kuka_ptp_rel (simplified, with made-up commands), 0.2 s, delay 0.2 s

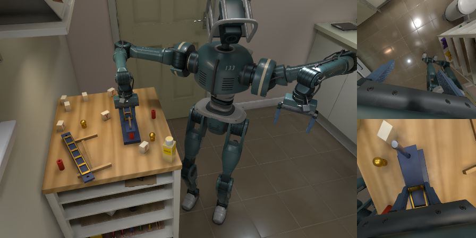R joints 109 74 -107 115 -85 80 -1, 417 -325 1061, 11 10 -99, 66 -75 0, 41. L joints 14 116 5 119 122 -94 28, 309 382 1209, 0 0 -100, 0 -100 0, 110. Torso joints 471. Base. Camera 1230 329 1845, -72 -34 -61, -44 90 2

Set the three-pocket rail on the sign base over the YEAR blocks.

R: GRIP(56.8)
